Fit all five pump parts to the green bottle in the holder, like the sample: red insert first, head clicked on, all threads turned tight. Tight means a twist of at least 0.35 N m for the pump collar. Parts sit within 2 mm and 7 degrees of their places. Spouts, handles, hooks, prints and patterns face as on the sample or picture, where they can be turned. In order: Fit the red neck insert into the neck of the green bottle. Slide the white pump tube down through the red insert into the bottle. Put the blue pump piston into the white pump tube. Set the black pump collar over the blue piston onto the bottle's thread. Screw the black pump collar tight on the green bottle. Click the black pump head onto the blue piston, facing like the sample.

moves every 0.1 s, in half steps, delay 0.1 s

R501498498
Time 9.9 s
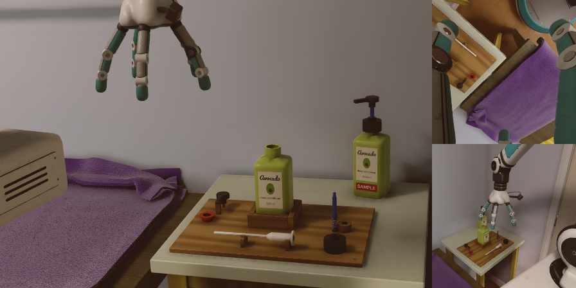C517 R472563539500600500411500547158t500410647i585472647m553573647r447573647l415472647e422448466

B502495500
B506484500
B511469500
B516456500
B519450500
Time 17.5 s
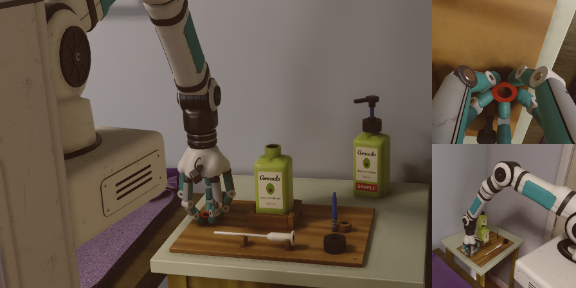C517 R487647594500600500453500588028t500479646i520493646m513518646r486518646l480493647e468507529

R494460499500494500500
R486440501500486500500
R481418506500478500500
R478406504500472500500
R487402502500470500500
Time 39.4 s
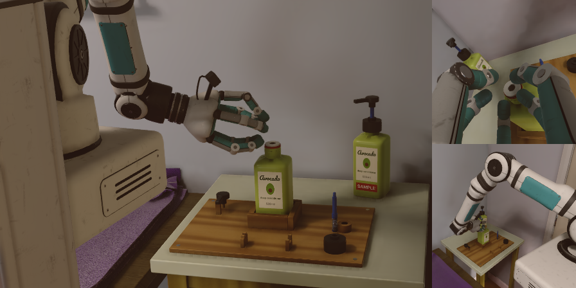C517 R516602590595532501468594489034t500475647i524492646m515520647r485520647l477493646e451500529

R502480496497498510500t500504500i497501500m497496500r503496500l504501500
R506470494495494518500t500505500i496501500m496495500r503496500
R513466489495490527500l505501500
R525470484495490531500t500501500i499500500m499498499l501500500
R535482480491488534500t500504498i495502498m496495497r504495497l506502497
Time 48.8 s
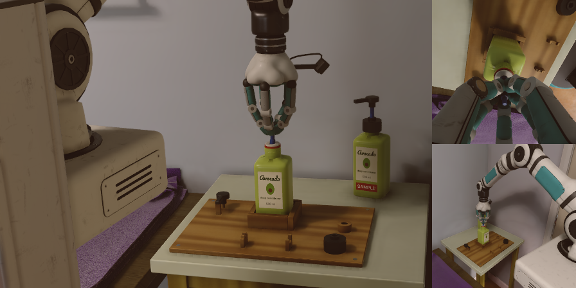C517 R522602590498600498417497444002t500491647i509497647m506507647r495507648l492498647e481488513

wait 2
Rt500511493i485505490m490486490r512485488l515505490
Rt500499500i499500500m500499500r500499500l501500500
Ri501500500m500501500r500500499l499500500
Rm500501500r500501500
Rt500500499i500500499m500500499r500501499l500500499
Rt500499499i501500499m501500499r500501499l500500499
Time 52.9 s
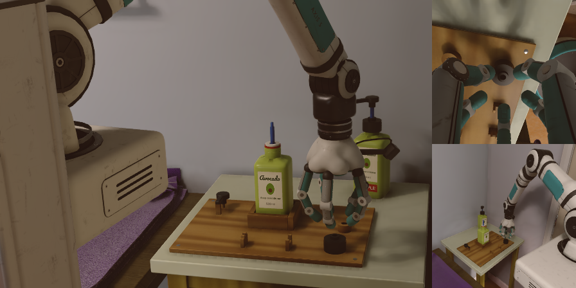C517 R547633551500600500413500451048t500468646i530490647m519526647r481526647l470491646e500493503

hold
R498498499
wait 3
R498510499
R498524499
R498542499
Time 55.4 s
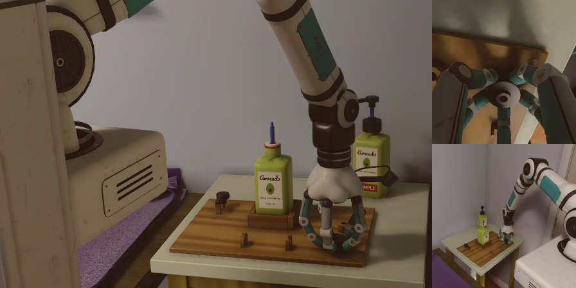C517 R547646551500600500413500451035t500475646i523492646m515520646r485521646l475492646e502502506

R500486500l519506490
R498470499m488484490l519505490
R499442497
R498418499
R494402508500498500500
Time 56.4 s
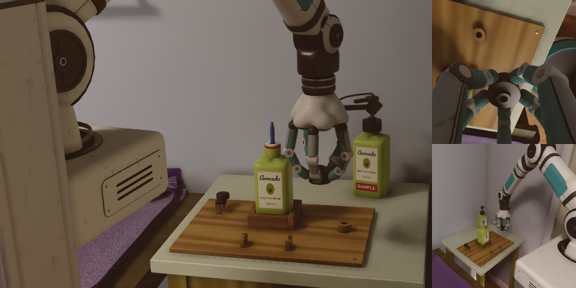C517 R540613561500600500417500445034t500475646i523492646m515520646r485521646l475493646e492483502

R457424568500486500500
R457426568499486502500
R457426568499486502500
R456430567502486501500
R458452562502484501500i481507490r511482490l520504490
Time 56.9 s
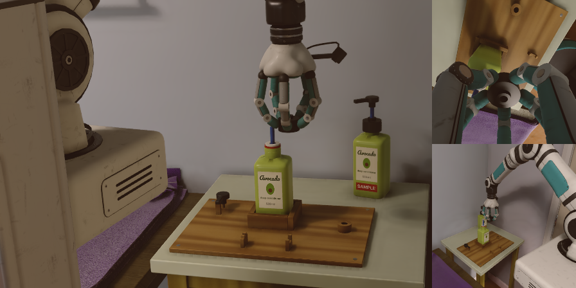C517 R528593580500600499424500435034t500475646i523492646m515520646r485521646l475493646e482479505

R466478552500486500500
R481506531500490500500
R493520510502494501500
R499516497
hold
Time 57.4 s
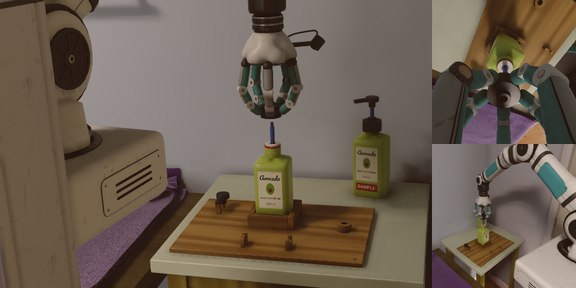C517 R522591590500600500431500428034t500475646i523493646m514520646r485520646l476492646e479482510

R502498496
hold
Ri481505490r512483490l519506490
hold
R502498496
R503498495
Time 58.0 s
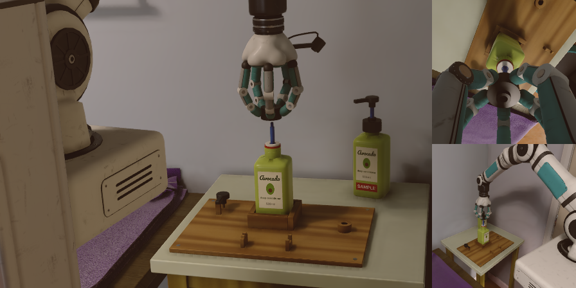C517 R522592590500600500431500428034t500475646i523492646m515520646r485520646l476492646e479482510

hold
hold
hold
R499510497
R499522497
R499534497
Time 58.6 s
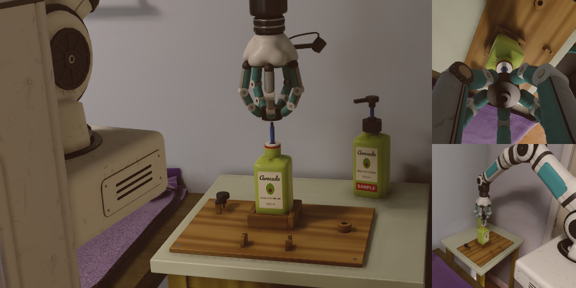C517 R523592590500600500431500428034t500475646i523492646m515520646r485521646l476492646e479482510

R499536497
R498536495
R499530497
R501528498
R501528498
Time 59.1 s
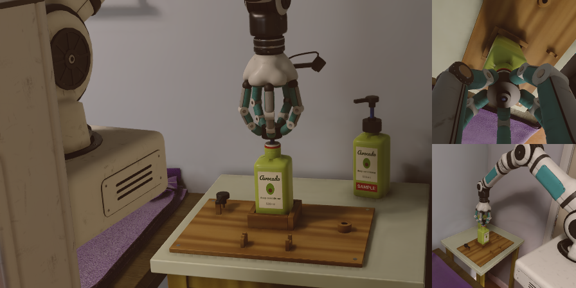C517 R522602589500600500431500428034t500475646i523492646m515520646r485521646l476492646e480486513

R502524496
R500520496
R499510497
R499502497i481505490m489485491r512483489l520505489
hold
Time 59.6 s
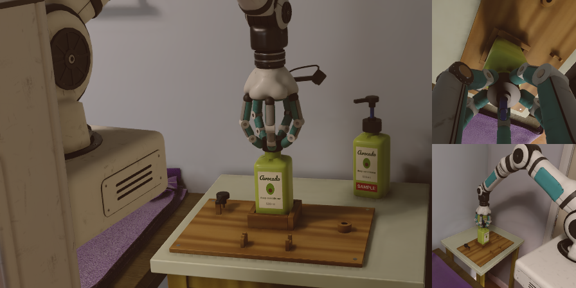C517 R522608589500600500431500428034t500475646i523492646m515520646r485521646l476492646e481489514

hold
R499502497500524500500t500516492i479505488m487483489r513482488l522506488
R499502497500550500500i478506488r513481488
R499502497500576500500m486483489
R499502497500594500500l523505488
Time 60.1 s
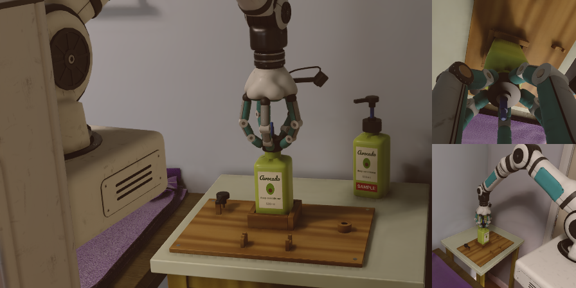C517 R522608589500600500416500446034t500475646i523491646m515520646r486521646l476493646e481489514

R499502497500604500500
R499502497499606502500
R499502497499606502500
R499502497500606500500
R499502497500606500500
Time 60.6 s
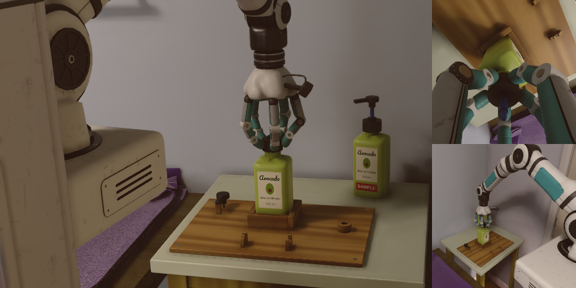C517 R522608589500600500407500537034t500475646i523491646m515520646r486521646l476493646e481489514

R499502497500606500500
R499502497500606500500t500517491i479507488m486484489r512480488l523504488
R499502497502606501500
R499502497502606501500
R499502497500606500500
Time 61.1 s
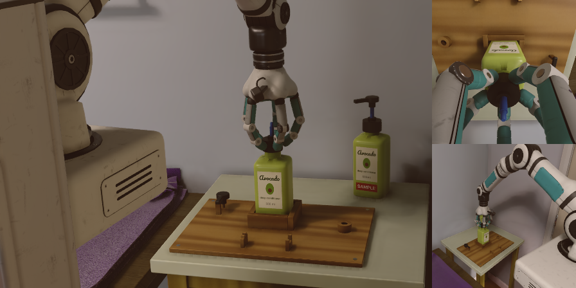C517 R522608589500600500468500595034t500475646i523492646m515520646r485521646l476492646e481489514

R499502497500606500500
R499502497500606500500
R501502498502606501500
R501502498502606501500
R501502498500606500500
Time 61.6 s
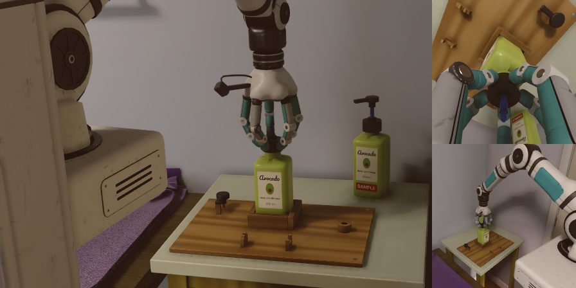C517 R522608590500600500568500574034t500475646i523492646m515520646r485521646l476492646e481489514

R501502498500606500500
R499502497502606501500
R499502497502608501500
R499502497500608500500
R499502497500606500500
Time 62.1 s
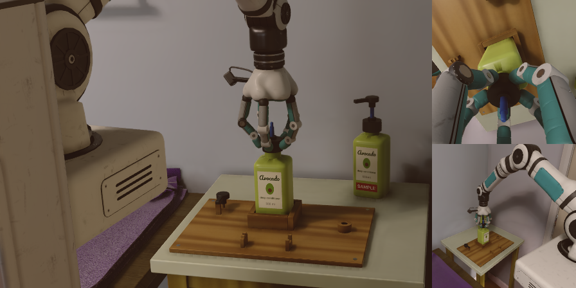C517 R522608590500600500599500485034t500475646i523492646m515520646r485521646l476492646e481490515

R499502497500606500500
R502502496500606500500
R500502496500606500500
R500502496500606500500
R500502496500606500500
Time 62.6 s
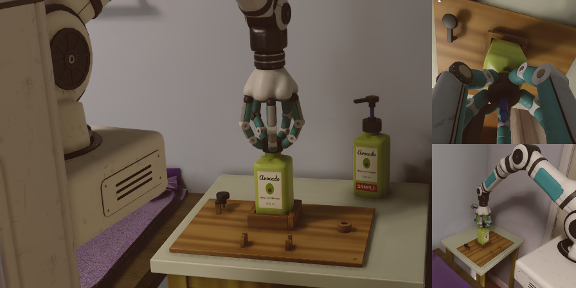C517 R522608590500600500544500410034t500475646i523492646m515520646r485521646l476492646e481490515

R500502496500602500500
R500502496500586500500
R500502496500566500500
R499502497500538500500
hold
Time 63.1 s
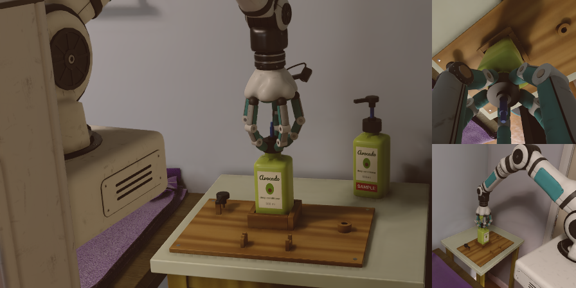C517 R522608590500600500470500404034t500475646i523492646m515520646r485521646l476492646e481490515

Ri479507488l523503487
hold
Rt500513494i484505492m489487492r509484491l518503491
Rt500504498i494502498m496495498r503495498l506501498
Rt500499500i500499500m501500500r500501500l500501500
Rl499500500
Rt500499500i500499500m501500500
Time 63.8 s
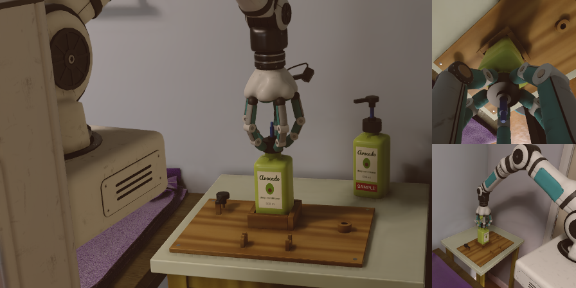C517 R522608590500600500468500405037t500474646i525492646m516521646r484522646l474492646e481490515

Ri501500500m500500499r500500499l499500500
Rt500497500i503499500m501502500r498502500l498499500
Rm502503500l497499500
Ri502499499r498502500
Rt500499500i502499500l499500500
R500496496500496500500t500499500l499500500
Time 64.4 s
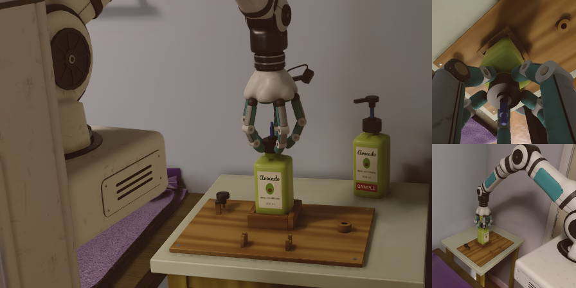C517 R522609590500600500468500405044t500470646i528491646m518524646r482524646l471491646e481490515

R500498496500476500500t500499500
R501498498500452500500i501500500
R501498498500426500500t500499500
R501498498500406500500m500501500r500501500
R499498497500396500500r500501501l500499501
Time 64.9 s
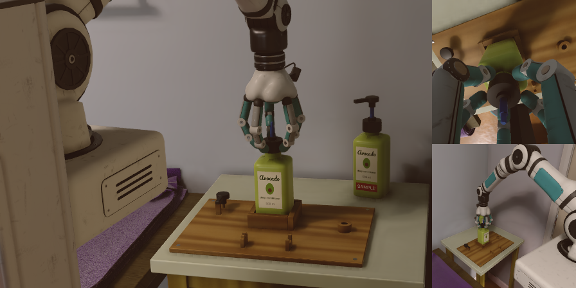C517 R522609590500600500510500400045t500469646i529490646m518525646r482525646l471491646e481490515

R499498497500394500500
R499496497502394501500
R499496497502394501500
R501498498500394500500
R501498498500394500500
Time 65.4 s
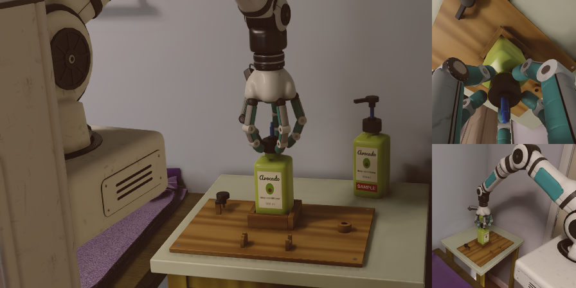C517 R522609590500600500588500453047t500469646i529490646m518525646r482526647l470490647e481489514

R499498497500394500500
R499496497500394500500
R499496497500394500500
R501498498500396500500
R499498497500396500500
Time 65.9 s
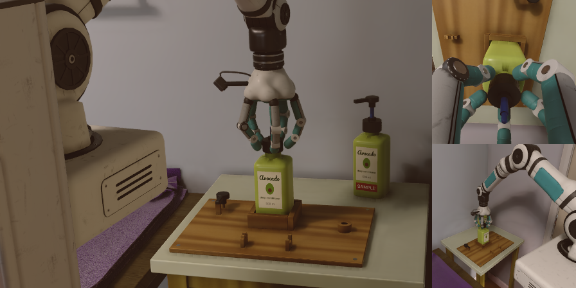C517 R522608590500600500588500547047t500469646i529490646m518525646r482526647l471490647e481489515

R499498497500394500500
R500496496500394500500
R502496496500394500500
R502498496500394500500
R501498498500394500500
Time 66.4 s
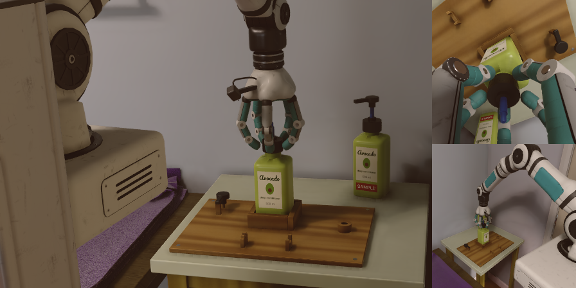C517 R522608590500600500510500600047t500469646i529490646m518525646r482526647l471490647e481489514

R501498498500394500500
R499496497500394500500
R500498496500396500500
R502498496500396500500
R502498496500394500500
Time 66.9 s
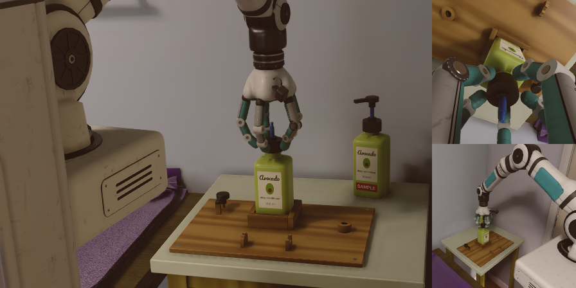C517 R522608589500600500423500564047t500469646i529490646m518525646r482526647l471490647e481489514

R501496498500394500500
R501496498500394500500
R501498498500394500500
R502498496500394500500
R499498497502398501500
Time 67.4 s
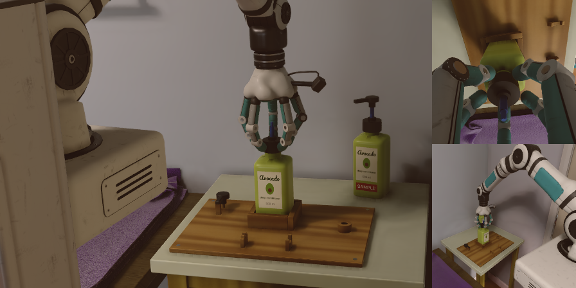C517 R522608590500600500404500471047t500469646i529490646m518525646r482526647l471490647e481489514

R499498497502414501500
R501498498500436500500
R501496498500464500500
hold
hold
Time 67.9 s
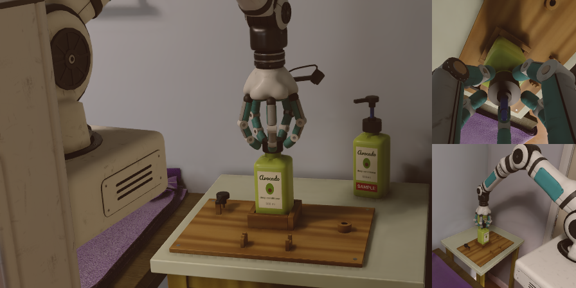C517 R522608590500600500437500423047t500469646i529490646m518525646r482526647l471490647e481489514

hold
Rt500503501i498501501m499498501r502497500l504502500
Rt500504501i496501501m498496501r503495500l505502500
Rt500505500m498496500l505502500
Rt500506500i495502500m497495500r503495500l506502500
Rt500504500i494502500m496495500r503495500l506502500
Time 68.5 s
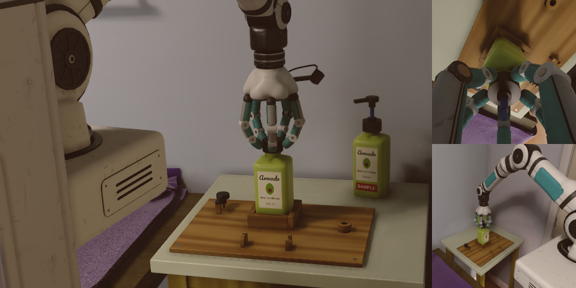C517 R522608590500600500436500423039t500473647i527491647m516522647r484522647l475492647e481489514

Rt500502499i497501499m499498499r501498499l502501499
Rt500508496i489503494m493491494r507491494l511503494
Rt500514492i480506488m488484489r512484489l520506488
Rt500518490i475508485m485480486r515479486l525508485
Rr514480487
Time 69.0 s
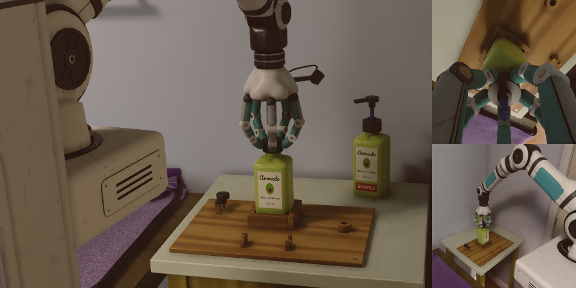C517 R522608590500600500436500423034t500475646i525492647m515521646r486520646l477493646e481489514

R502498496500512500500
R502498496500536500500i476507487l523507487
R501500498500564500500
R499500497500588500500
R500500496500600500500
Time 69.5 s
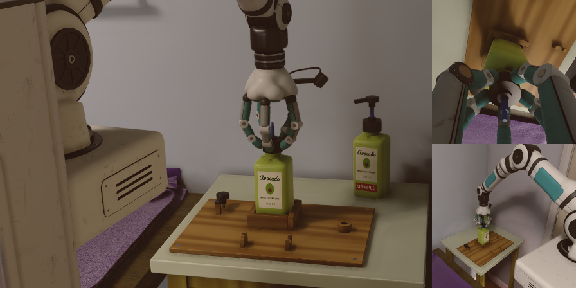C517 R522608590500600500414500449034t500475646i525493646m515521646r486520646l477493646e481490514

R500502496500604500500
R502502496500606500500
R501502498500606500500
R499502497500606500500
R500502496500606500500
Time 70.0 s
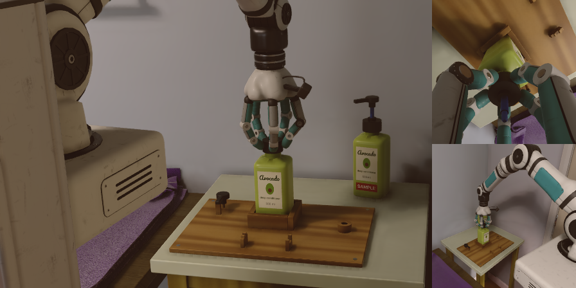C517 R522608590500600500405500532034t500475646i525493646m515521646r486520646l477493646e481489514

R500502496500606500500
R499502497500606500500
R499502497500606500500
R499502497499606502500i476506487m487480487
R499502497499606502500
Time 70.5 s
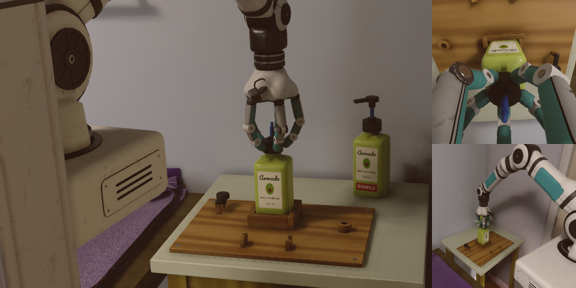C517 R522608590500600500484500599034t500475646i525493646m515521646r486520646l477493646e481489514

R499502497500606500500
R497502496500606500500
R499502497500606500500
R499502497500606500500
R499502497500606500500
